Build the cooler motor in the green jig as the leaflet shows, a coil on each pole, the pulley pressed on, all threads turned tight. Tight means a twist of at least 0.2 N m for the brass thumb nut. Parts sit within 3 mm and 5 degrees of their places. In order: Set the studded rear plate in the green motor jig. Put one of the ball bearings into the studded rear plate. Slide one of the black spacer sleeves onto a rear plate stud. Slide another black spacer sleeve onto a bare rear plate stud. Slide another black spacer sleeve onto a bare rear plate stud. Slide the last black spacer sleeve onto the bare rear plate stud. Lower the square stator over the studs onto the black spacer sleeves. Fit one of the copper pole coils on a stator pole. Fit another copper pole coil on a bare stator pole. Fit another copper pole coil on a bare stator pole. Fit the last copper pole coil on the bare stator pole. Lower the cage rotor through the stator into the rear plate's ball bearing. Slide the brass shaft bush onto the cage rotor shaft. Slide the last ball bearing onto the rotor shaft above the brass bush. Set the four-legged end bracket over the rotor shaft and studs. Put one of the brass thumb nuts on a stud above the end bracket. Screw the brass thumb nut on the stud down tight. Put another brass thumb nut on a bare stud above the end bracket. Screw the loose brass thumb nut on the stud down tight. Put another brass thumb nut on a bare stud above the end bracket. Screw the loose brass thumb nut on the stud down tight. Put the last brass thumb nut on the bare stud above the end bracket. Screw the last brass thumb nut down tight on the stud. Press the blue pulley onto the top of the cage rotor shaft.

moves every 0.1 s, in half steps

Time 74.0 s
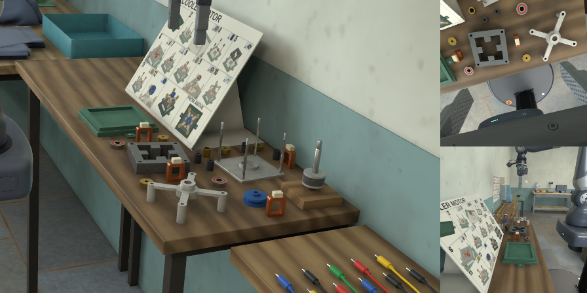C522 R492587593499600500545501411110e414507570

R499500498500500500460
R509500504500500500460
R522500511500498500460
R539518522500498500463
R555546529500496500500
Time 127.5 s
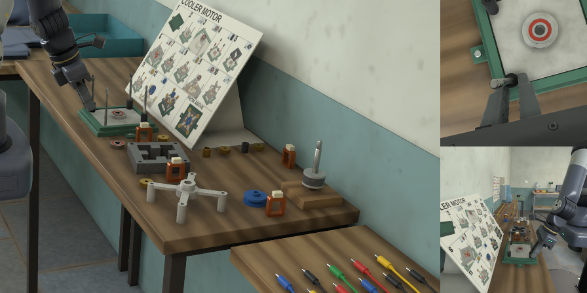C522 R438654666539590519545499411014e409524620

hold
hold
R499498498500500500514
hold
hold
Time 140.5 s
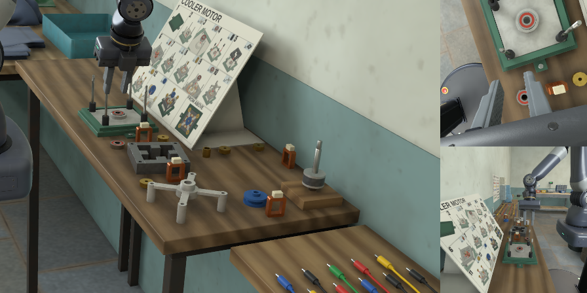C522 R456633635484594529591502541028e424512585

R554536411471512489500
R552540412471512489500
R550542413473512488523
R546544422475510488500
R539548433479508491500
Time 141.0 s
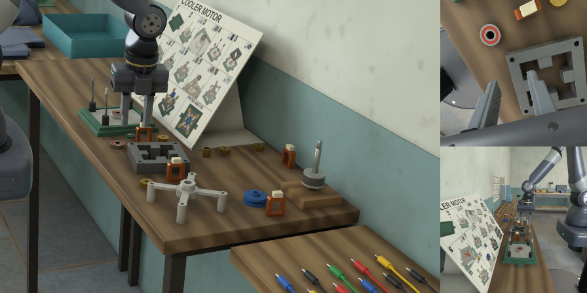C522 R470643612496600506595502530039e432514585

R523544462488506495500
R507538484
R499522498499500498500
R497506499
R499500498499500498500
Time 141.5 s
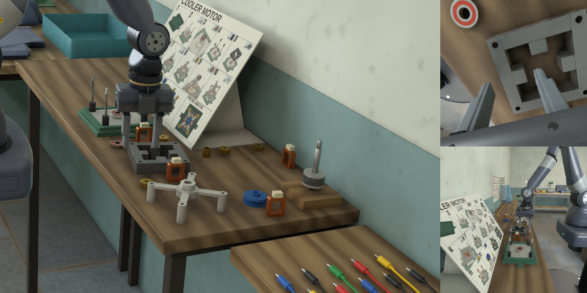C522 R473651608499600501596501528051e438518588

hold
hold
R500510500
R497522499
R500530500
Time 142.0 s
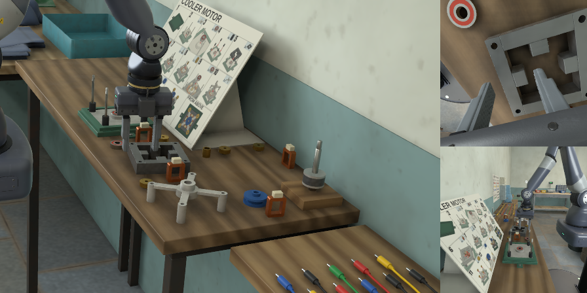C522 R473653608499600500596501528051e440519589

R500532500
R500528500
R499520498
R499510498
hold
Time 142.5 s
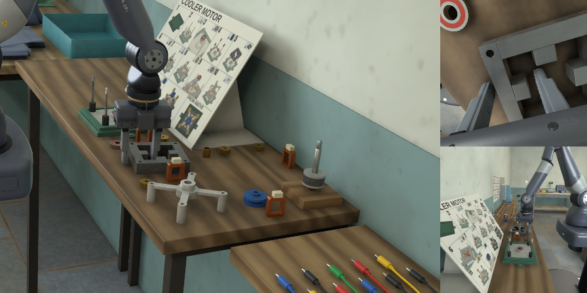C522 R473660608499600500596501528051e445523591

hold
R499498498500500500460
R499498498500500500460
R499498498500500500460
R500498500500500500461
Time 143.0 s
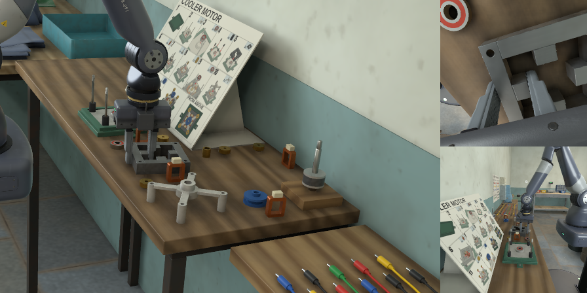C522 R473660608499600500596501528033e445523591

R499500498
hold
R499496498
R499480498
R499456498
R502422504501498497500
R499390507502494495500
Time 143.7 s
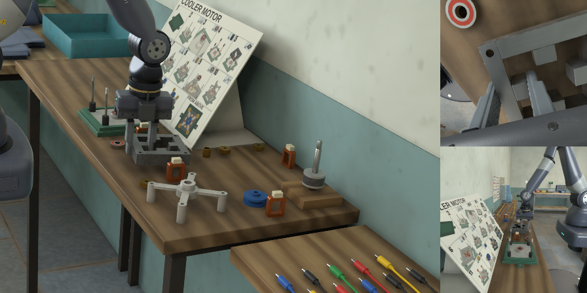C522 R473652608497600499596503528033e440519588

R493382516502492495500
R488386527503492496500
R478402547503492496500
R468418563503492496500
R460444577501492497500
